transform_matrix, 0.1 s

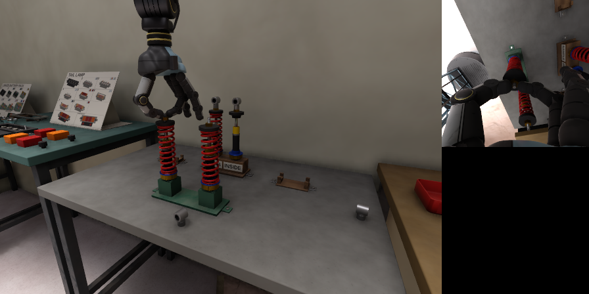R 657 125 238, 0 0 -100, 91 -40 0, 9, tips 0 -19 158, 30 97 176, 0 14 160, -30 95 176. Camera 141 -244 343, 89 35 -30, 37 -93 0
matrix: 0.404 0.915 0.003 0.657 0.915 -0.404 0.002 0.125 0.003 0.002 -1.000 0.238; gripper: 0.009; thumb: 0.000 -0.019 0.158; index: 0.030 0.097 0.176; middle: 0.000 0.014 0.160; ring: -0.030 0.095 0.176

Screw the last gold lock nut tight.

matrix: 0.733 0.680 0.004 0.656 0.680 -0.733 -0.006 0.124 -0.001 0.007 -1.000 0.237; gripper: 0.000; thumb: 0.000 -0.014 0.156; index: 0.030 0.096 0.176; middle: 0.000 0.006 0.157
